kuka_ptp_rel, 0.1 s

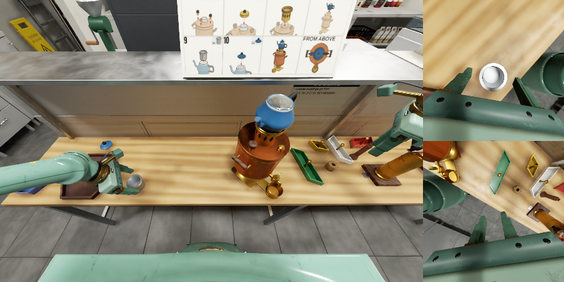R joints 118 88 -104 112 134 -120 20, 377 -463 283, -2 -1 -100, 71 -71 -1, 32. L joints 76 79 -107 118 86 -43 -8, 372 315 62, 19 -34 -92, -86 -51 1, 91. Torso joints 322. Base. Head 0 52. Camera 147 0 602, 62 0 -78, 0 -100 0

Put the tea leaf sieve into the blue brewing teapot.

; hold
